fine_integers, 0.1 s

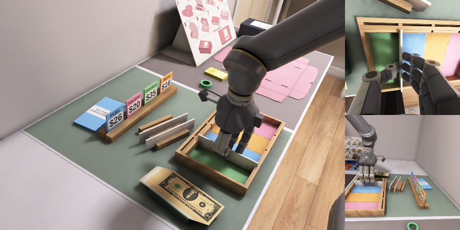R 440 -106 52, 0 -16 -99, -13 -98 15, 0, tips 0 -14 175, 30 6 178, 0 7 178, -30 9 177. Camera 330 522 602, 33 -73 -60, -87 -48 10
43972,-10592,5249,29798,-1886,188,0,0,-1419,17485,3034,559,17750,0,686,17784,-3034,864,17703

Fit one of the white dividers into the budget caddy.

43942,-10579,5073,29802,-1891,185,0,0,-1574,17487,3034,565,17754,0,691,17785,-3034,868,17704
